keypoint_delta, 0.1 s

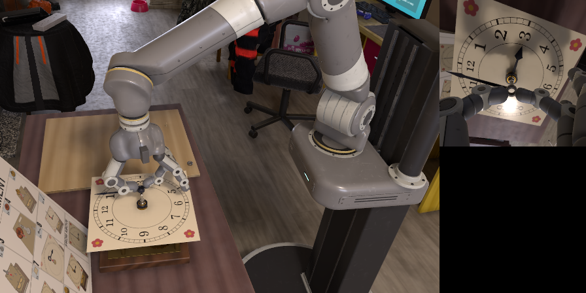R -132 646 706, 3 100 2, 90 -4 43, 10, tips 0 -19 158, 30 95 176, 0 14 160, -30 95 176. Base. Camera 1640, 4 59 81, 100 -7 0

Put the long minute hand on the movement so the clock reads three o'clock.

R503502498505500508487501499t500504498i500500500m500494497r500500500 B500500500
